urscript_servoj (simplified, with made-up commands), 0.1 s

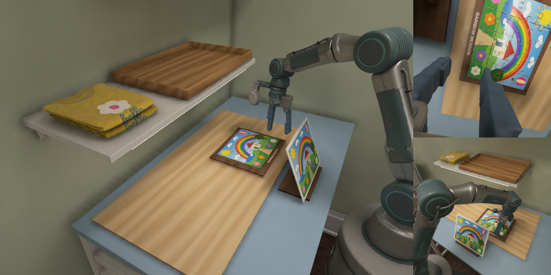R joints 16 26 93 9 65 58, 562 -114 100, -3 15 -99, 98 22 0, 60. Torso joints 18. Base. Camera 45 783 694, 60 -59 -54, -71 -70 -1
servoj([0.2723, 0.4454, 1.6287, 0.1486, 1.1421, 1.0089])
rq_move(85)
set_torso([0.018])
set_base([0.000, 0.000, 0.0000])

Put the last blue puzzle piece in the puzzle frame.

halt
